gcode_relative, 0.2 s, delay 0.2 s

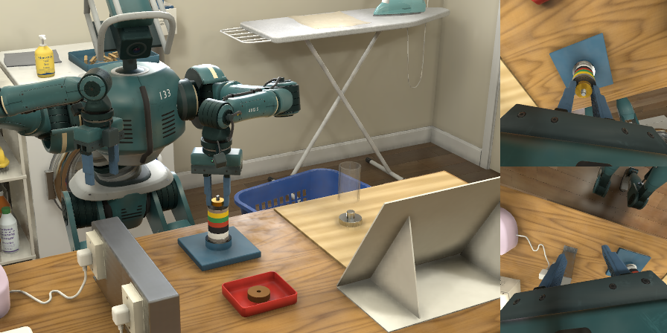R 401 -198 206, 0 -1 -100, -50 87 -1, 66. L 502 40 134, -1 1 -100, -54 -84 0, 29. Base. Camera 2027 -637 902, -83 41 -38, 45 89 0

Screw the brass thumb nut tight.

T2 G91 G1 X0.0 Y0.0 Z0.0 A0.1 B-0.2 C23.2 S44.2
